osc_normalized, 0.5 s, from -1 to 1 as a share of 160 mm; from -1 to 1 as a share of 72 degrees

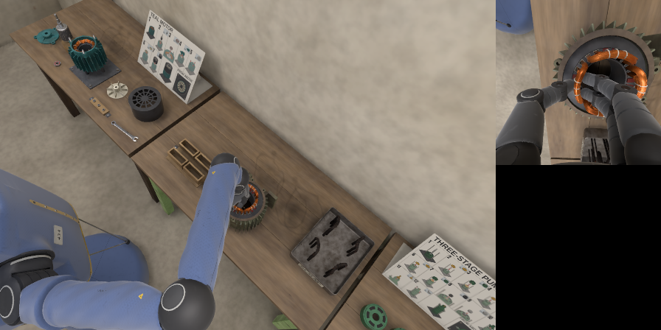R 764 -191 154, 0 0 -100, 95 32 0, 9, tips 0 -17 176, 15 15 178, -15 15 178. Base. Camera 515 -570 1360, 28 38 -88, 88 -46 8

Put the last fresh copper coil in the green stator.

[0.000, 0.000, 0.000, 0.000, 0.000, 0.000, 0.77, 0.000, -0.050, 0.014, 0.000, 0.053, 0.010, 0.000, 0.053, 0.011, 0.000, 0.000, 0.000]
